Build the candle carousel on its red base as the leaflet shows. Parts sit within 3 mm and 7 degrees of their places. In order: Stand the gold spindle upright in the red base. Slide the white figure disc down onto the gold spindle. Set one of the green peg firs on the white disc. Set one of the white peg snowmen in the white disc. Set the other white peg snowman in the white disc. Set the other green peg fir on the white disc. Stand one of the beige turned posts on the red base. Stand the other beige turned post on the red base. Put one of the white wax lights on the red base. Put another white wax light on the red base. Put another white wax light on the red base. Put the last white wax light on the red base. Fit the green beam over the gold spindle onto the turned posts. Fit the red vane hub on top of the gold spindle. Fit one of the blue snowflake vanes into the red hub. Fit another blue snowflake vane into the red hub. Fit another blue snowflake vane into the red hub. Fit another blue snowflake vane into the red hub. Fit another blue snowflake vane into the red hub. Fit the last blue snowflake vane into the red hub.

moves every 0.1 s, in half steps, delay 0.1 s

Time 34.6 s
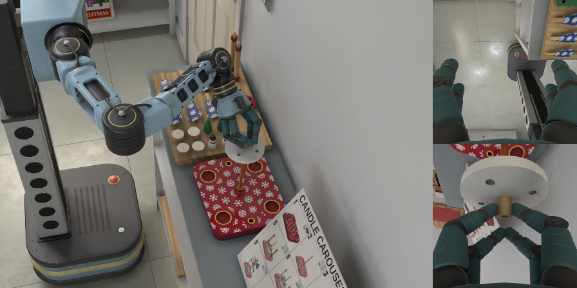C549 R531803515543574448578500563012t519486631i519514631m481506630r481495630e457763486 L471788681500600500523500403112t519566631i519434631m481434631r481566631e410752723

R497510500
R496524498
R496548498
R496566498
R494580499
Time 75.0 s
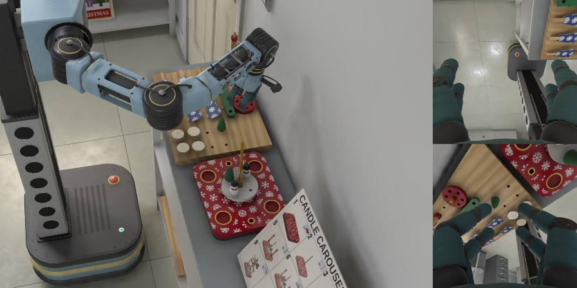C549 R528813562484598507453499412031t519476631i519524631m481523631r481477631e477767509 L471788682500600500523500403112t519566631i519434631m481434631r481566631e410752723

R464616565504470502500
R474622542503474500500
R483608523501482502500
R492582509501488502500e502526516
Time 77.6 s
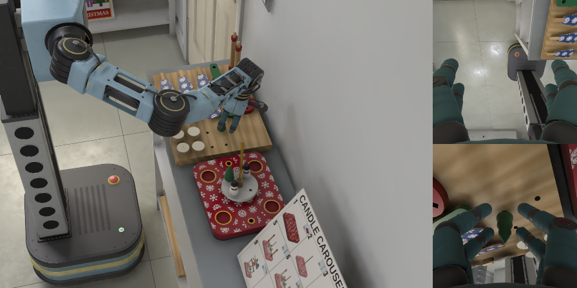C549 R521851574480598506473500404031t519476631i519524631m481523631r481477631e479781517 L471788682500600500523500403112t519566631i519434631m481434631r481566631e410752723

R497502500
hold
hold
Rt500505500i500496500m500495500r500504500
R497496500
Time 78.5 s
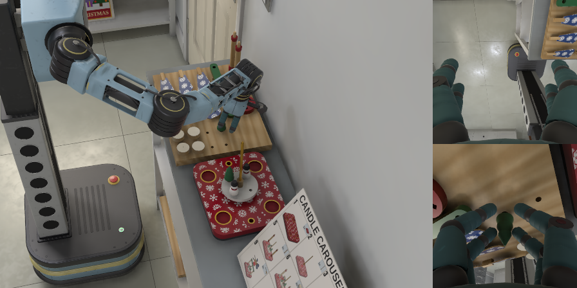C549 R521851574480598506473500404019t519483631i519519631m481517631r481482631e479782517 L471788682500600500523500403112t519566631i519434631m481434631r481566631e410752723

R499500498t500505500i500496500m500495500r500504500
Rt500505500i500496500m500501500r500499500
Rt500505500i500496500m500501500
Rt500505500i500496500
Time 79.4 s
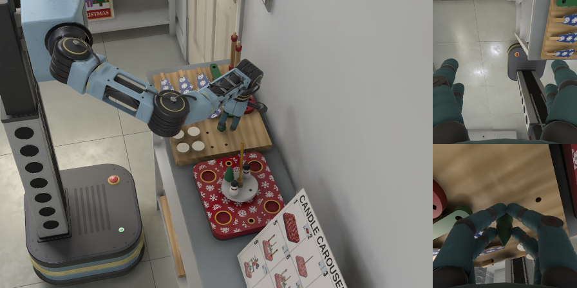C549 R521851574480598506473500404000t519495631i519509631m481516631r481482631e479782517 L471788682500600500523500403112t519566631i519434631m481434631r481566631e410752723

Rt500502499i500498499m500497499r500502499
Rt500505498i500495498m500493498r500506499
hold
Ri500495498r500505499
hold
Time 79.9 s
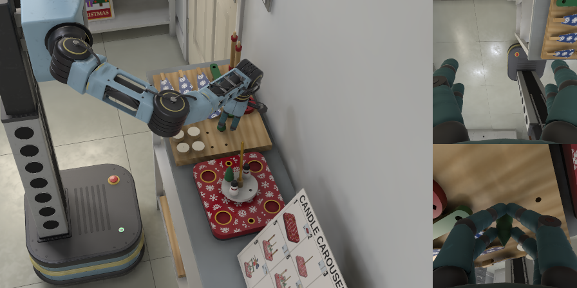C549 R521851574480598506473500404000t519496631i519508631m481514631r481483631e479782517 L471788682500600500523500403112t519566631i519434631m481434631r481566631e410752723

R497496500
R497488500
R499476498
R499458498t500503498
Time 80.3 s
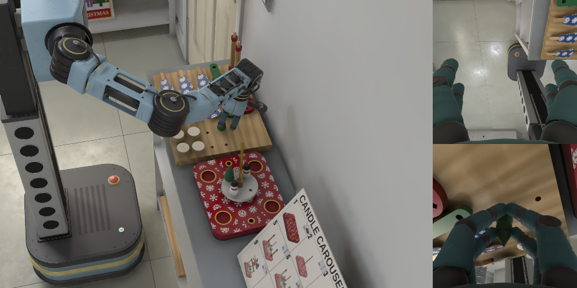C549 R521850574480598506473500404000t519496631i519508631m481514631r481483631e479782517 L471788682500600500523500403112t519566631i519434631m481434631r481566631e410752723

R499442496
R501426482i500496497
R505414464t500503499i500496498
R516418435e489464466
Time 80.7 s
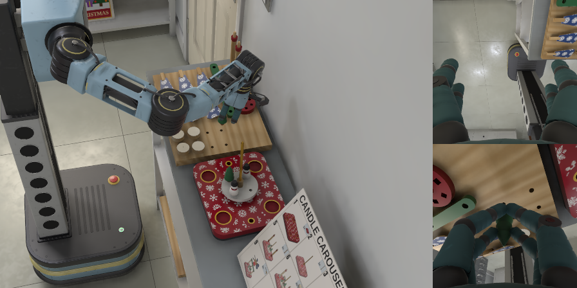C549 R522840572481598506473500404000t519496631i519508631m481514631r481483631e479779515 L471788682500600500523500403112t519566631i519434631m481434631r481566631e410752723

R526428412t500502499e489462466
R542438400500504500500
R553440397500510500500i500496498
R561438401500518500500
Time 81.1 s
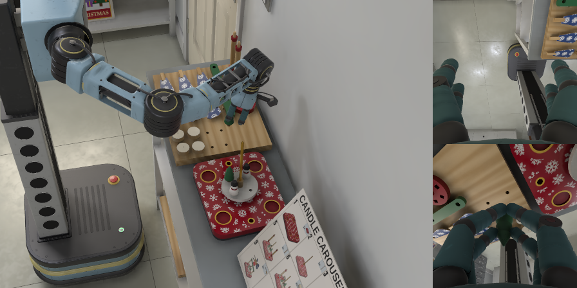C549 R527828559481598506472501404000t519496631i519509631m481514631r481483631e477773509 L471788681500600500523500403112t519566631i519434631m481434631r481566631e410752723

R563436404499526498500
R564432406499532498500
R562432406498536497500
R555432401498538497500
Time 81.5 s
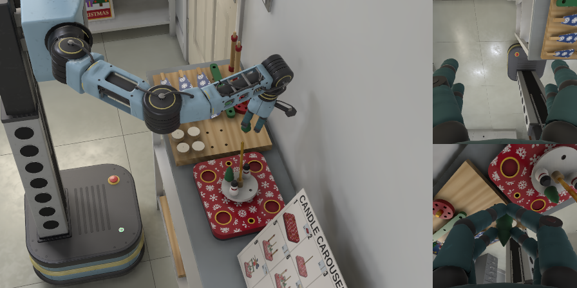C549 R538818542482598509457501409000t519496631i519508631m481514631r481483631e477769508 L471788681500600500523500403112t519566631i519434631m481434631r481566631e410752723

R544434396498540497500
R522448393496540498500
R500470394496538498500
R482504403496536498500
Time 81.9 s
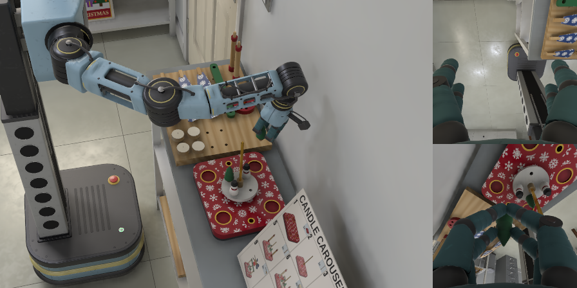C549 R545808525485598512438501421000t519496631i519508631m481514631r481483631e478764509 L472788682500600500523500403112t519566631i519434631m481434631r481566631e410752723

R472538416498534497500e461512442
R468574434498534497500e457524443
R469600453499534498500i500497498e462530453
R475612471499530498500t500502499
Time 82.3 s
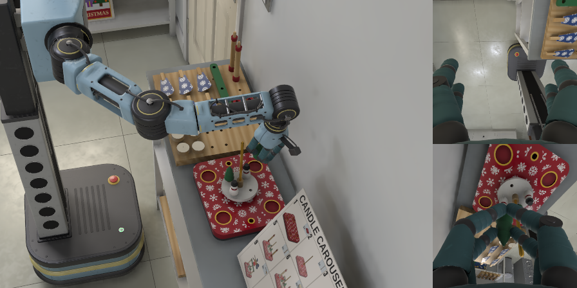C549 R542815512490599513424501435000t519496631i519508631m481514631r481483631e472765500 L471788681500600500523500403112t519566631i519434631m481434631r481566631e410752723

R482610483499524498500
R488588491499516498500i500497499
R494562495499510498500
R496532498
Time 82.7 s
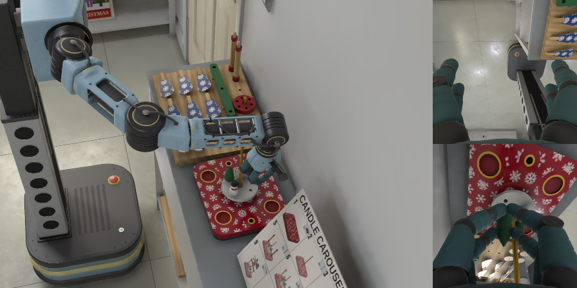C549 R539832509492599514416501446000t519496630i519509630m481514631r481483631e467771496 L472788681500600500523500403112t519566631i519434631m481434631r481566631e410752723

hold
R496502501
hold
hold
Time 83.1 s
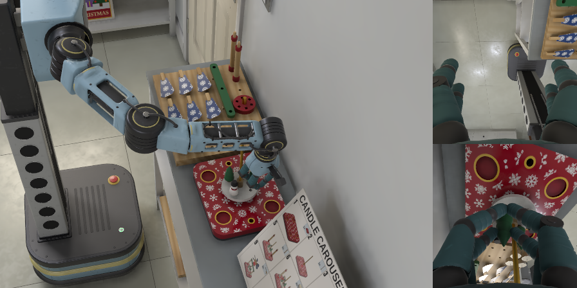C549 R539835508492599514415501447000t519496630i519509630m481514631r481483631e467772496 L471788681500600500523500403112t519566631i519434631m481434631r481566631e410752723

hold
hold
hold
R497498502
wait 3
R497500502500502500500
R495504504
R495508504i500496498
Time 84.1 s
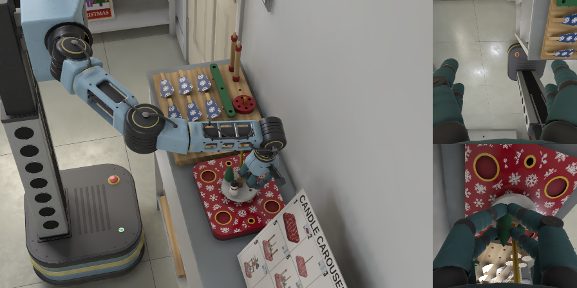C549 R539836509492599514415501448000t519496630i519509630m481514631r481483631e467772496 L471788681500600500523500403112t519566631i519434631m481434631r481566631e410752723

R496510501
R497512500i500496499
R497512500
R498512501
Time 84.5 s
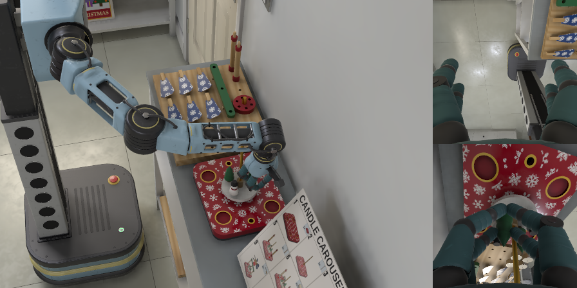C549 R539838509492599514415501448000t519496630i519509630m481514631r481483631e467773496 L471788681500600500523500403112t519566631i519434631m481434631r481566631e410752723

R497512500
R497512500
R497512500
R497510500
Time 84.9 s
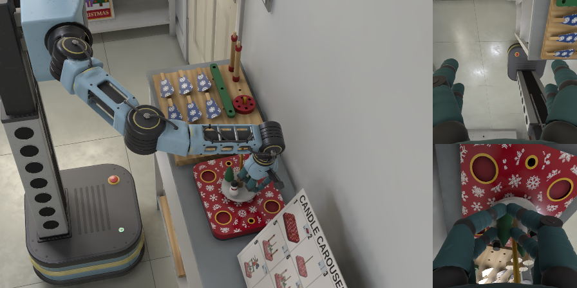C549 R539840509492599514415501448000t519496630i519509631m481514631r481483631e467774496 L471788681500600500523500403112t519566631i519434631m481434631r481566631e410752723

R497510500
R497512500
R497512500
R498510501
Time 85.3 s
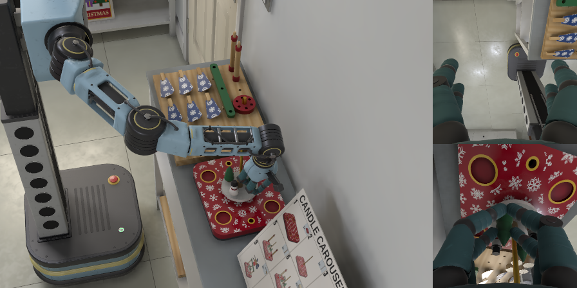C549 R539842509492599514415501448000t519496630i519509631m481514631r481483631e467774496 L471788681500600500523500403112t519566631i519434631m481434631r481566631e410752723

hold
hold
hold
hold
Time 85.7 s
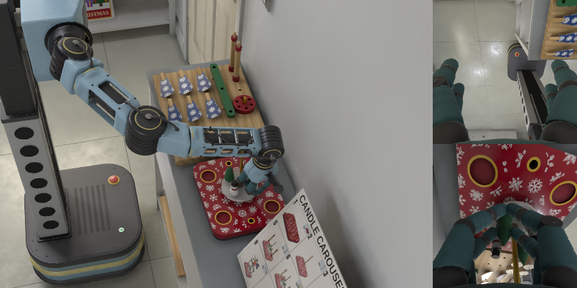C549 R539843509492599514415501448000t519496630i519509631m481514631r481483631e467775497 L471788681500600500523500403112t519566631i519434631m481434631r481566631e410752723

hold
R498498504
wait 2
R498498501
hold
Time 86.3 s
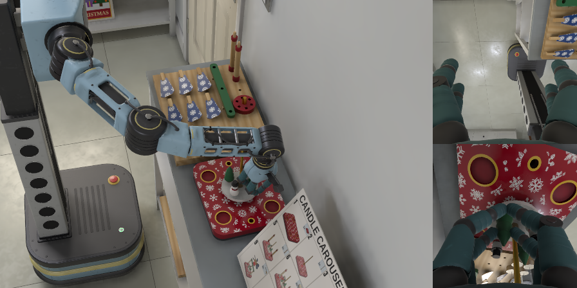C549 R539843509492599514415501448000t519496630i519509631m481514631r481483631e467775497 L471788681500600500523500403112t519566631i519434631m481434631r481566631e410752723

hold
hold
Rt500496500i500501499m500499499r500502499
Rt500487501i500510501m500504500r500497500
Rt500481501i500515501m500508500r500494500
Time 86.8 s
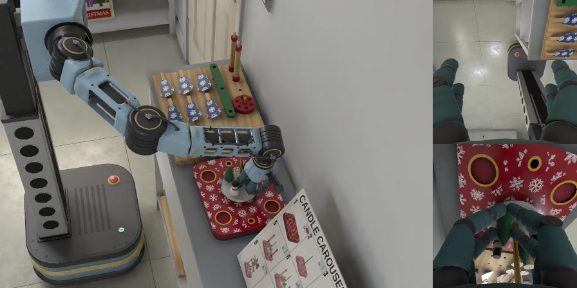C549 R539843509492599514415501448000t519495631i519509630m481514631r481483631e467775497 L471788681500600500523500403112t519566631i519434631m481434631r481566631e410752723

Ri500514501m500508500r500494500
Ri500508500r500496500
hold
hold
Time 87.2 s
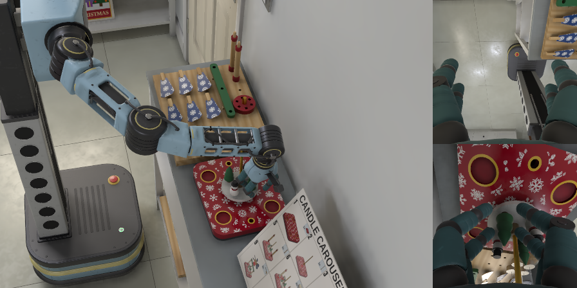C549 R539843509492599514415501448030t519476632i519523631m481522631r481477631e467775497 L471788681500600500523500403112t519566631i519434631m481434631r481566631e410752723

hold
Rt500501500i500499500
R498494501
R498484501
R497466502
R496432501499494498500
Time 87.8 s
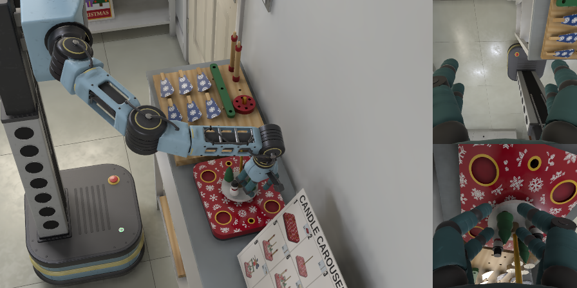C549 R539842509492599514415501448030t519477632i519523631m481523631r481477631e467775497 L471788681500600500523500403112t519566631i519434631m481434631r481566631e410752723

R494400502496484498500
R492370506495468496500
R490354513492450496500e502452496
R487348522492436493500e503452500
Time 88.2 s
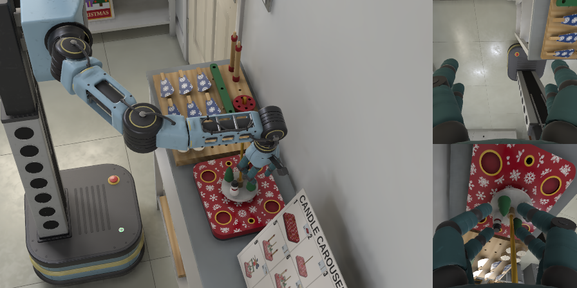C549 R538825510493599511421501439030t519477632i519523631m481523631r481477631e466770495 L471788681500600500523500403112t519566631i519434631m481434631r481566631e410752723

R485354534491428492500e506454505
R483374550491426492500e506462508
R482398566493424490500
R481424584494420489500
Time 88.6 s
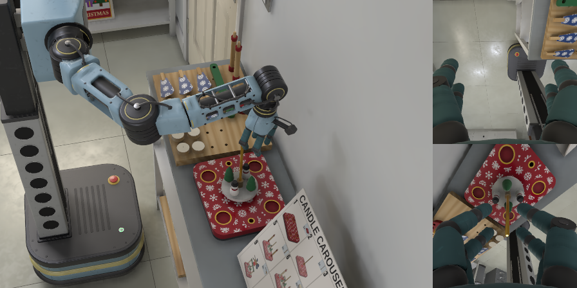C549 R536802515495600504451501413030t519477632i519523631m481523631r481477631e466763494 L471788681500600500523500403112t519566631i519434631m481434631r481566631e410752723

R483448600496416488500
R483472610498414487500
R485492619499412486500
R485506622502410486500
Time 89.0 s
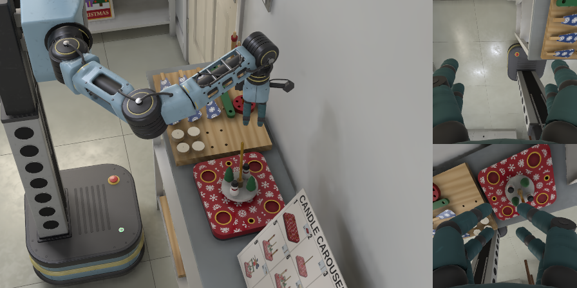C549 R534794532502600500498500400030t519477632i519523631m481523631r481477631e468760496 L471788681500600500523500403112t519566631i519434631m481434631r481566631e410752723

R487514625503410488500
R488522630506410488500e529506535
R488526637508412487500e530504540
R490530643510416487500
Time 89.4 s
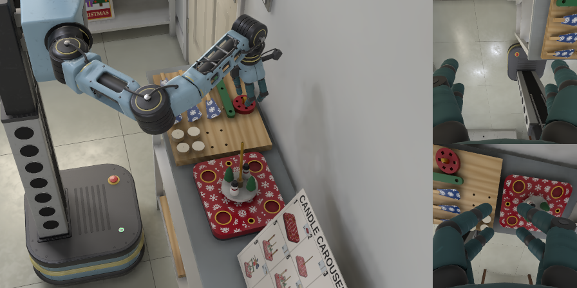C549 R533797553508600504548499412030t519477632i519523631m481523631r481477631e472761501 L471788681500600500523500403112t519566631i519434631m481434631r481566631e410752723

R491532647510424490500
R492536652510436493500
R490538656508450494500
R488540657508468497500
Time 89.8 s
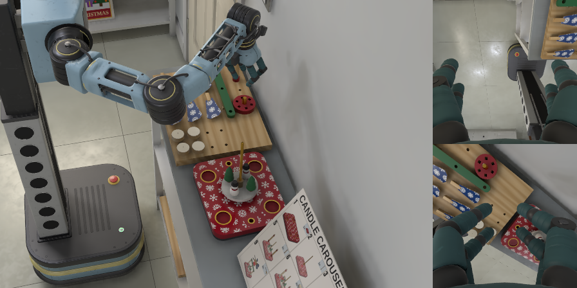C549 R532802578510599513580499440030t519477632i519523631m481523631r481477631e478763510 L471788681500600500523500403112t519566631i519434631m481434631r481566631e410753723

R485540659
R485540659e533512623
R484540658e525506629
R485538649
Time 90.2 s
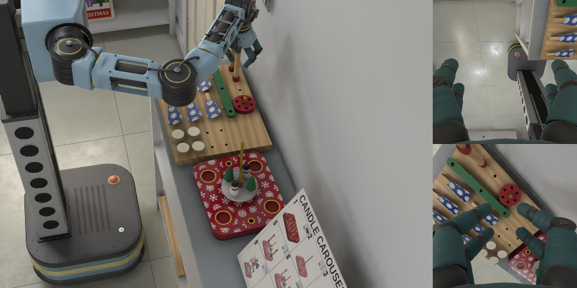C549 R530809605509598515586500449030t519477632i519523631m481523631r481477631e485766528 L471788682500600500523500403112t519566631i519434631m481434631r481566631e410752723

R486538634
R489528601
R492522569
R494514535
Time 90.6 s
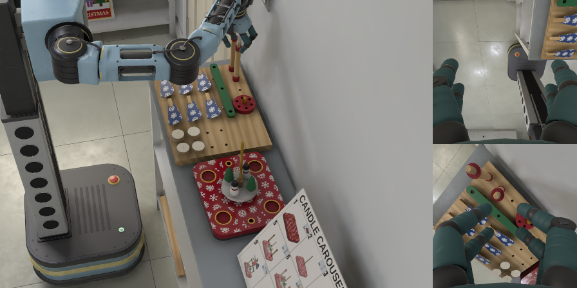C549 R528815626509598516586500449030t519477632i519523631m481523631r481477631e487767548 L471788682500600500523500403112t519566631i519434631m481434631r481566631e410752723

hold
hold
hold
R499498498
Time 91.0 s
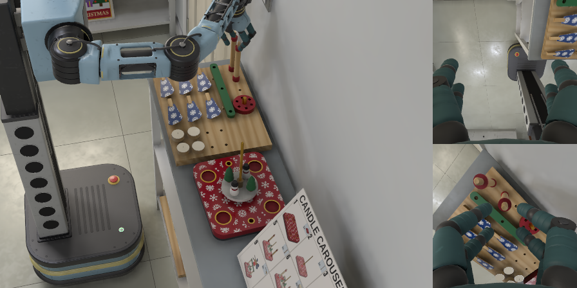C549 R527816629510598516586500449030t519477632i519523631m481523631r481477631e486768552 L471788682500600500523500403112t519566631i519434631m481434631r481566631e410752723

hold
R499502498
R499512496
R498528494
R498548494
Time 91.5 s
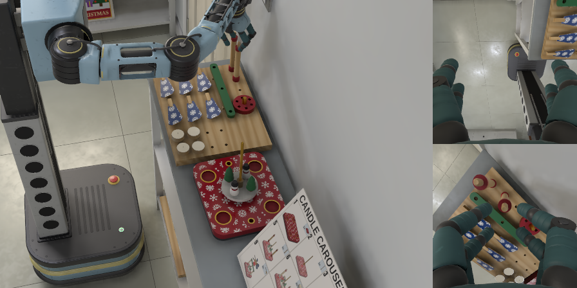C549 R527817629510598516586500449030t519477632i519523631m481523631r481477631e486768552 L471788682500600500523500403112t519566631i519434631m481434631r481566631e410752723

R496558495
R496562495
R498552497
R498540497
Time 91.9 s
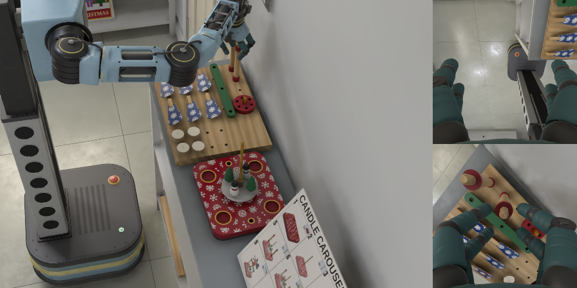C549 R527827629510598516586500449030t519477632i519523631m481523631r481477631e486772552 L471788682500600500523500403112t519566631i519434631m481434631r481566631e410752723

R498524497
hold
hold
hold
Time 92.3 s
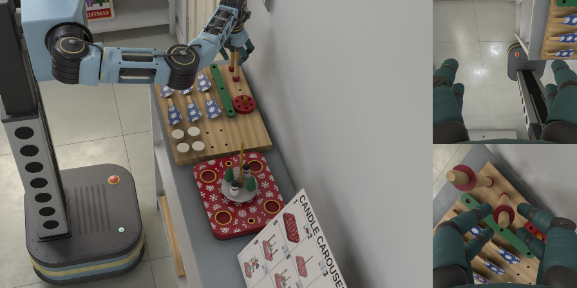C549 R527831629510598516586500449030t519477632i519523631m481523631r481477631e485775552 L471788682500600500523500403112t519566631i519434631m481434631r481566631e410752723

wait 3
R499500496
Re500494500
R498500494
hold
hold
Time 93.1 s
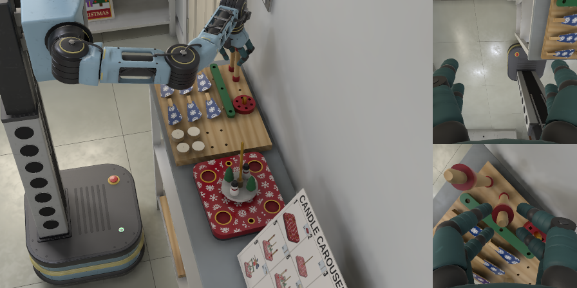C549 R527831628510598516586500449030t519477632i519523631m481523631r481477631e486774552 L471788682500600500523500403112t519566631i519434631m481434631r481566631e410752723

hold
R497498500t500506500i500495500m500495500r500505500
hold
R496498501t500506500i500495500m500495500r500505500
Rt500506500i500495500m500495500r500505500
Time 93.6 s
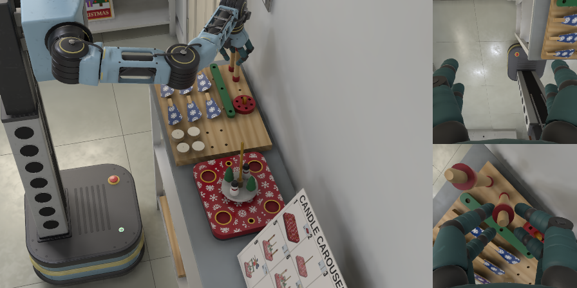C549 R527831628510598516586500449021t519482632i519519631m481520631r481481631e486774552 L471788682500600500523500403112t519566631i519434631m481434631r481566631e410752723

Rt500506500i500495500m500495500r500505500
Rt500506500i500495500m500495500r500505500
Rt500501499i500499500m500495500r500505500
Ri500500499m500495500r500505500
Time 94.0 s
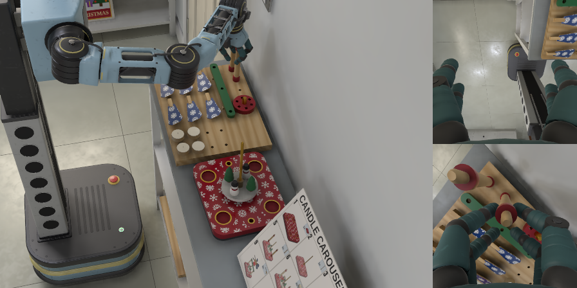C549 R527831629510598516586500449014t519486632i519517632m481514631r481486631e486774552 L471788682500600500523500403112t519566631i519434631m481434631r481566631e410752723

Rm500495500r500505500
Rm500495500r500505500
Rm500495500r500505500
Rm500495500r500505500
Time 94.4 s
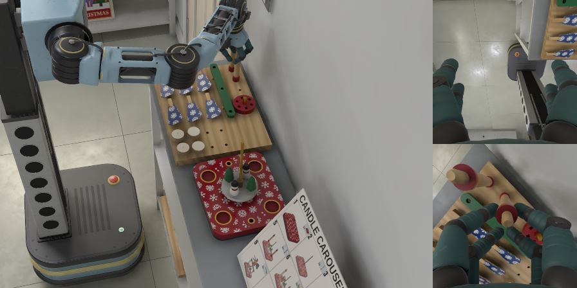C549 R527831629510598516586500449016t519486631i519518631m481508631r481492631e486774552 L471788682500600500523500403112t519566631i519434631m481434631r481566631e410752723

Rt500504499i500494498m500496498r500505498
R498498497502500499500t500508497i500487496m500490495r500510495
Rt500511495i500483493m500485491r500515491
Rm500486492r500514492
Rt500510496i500483493m500486492
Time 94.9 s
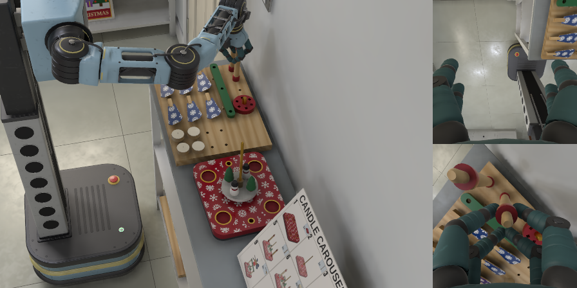C549 R527831629510598517586500449012t519487630i519516631m481506630r481495631e486774551 L471788682500600500523500403112t519566631i519434631m481434631r481566631e410752723

Rm500486493
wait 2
R499488498
R499476498
R498462497
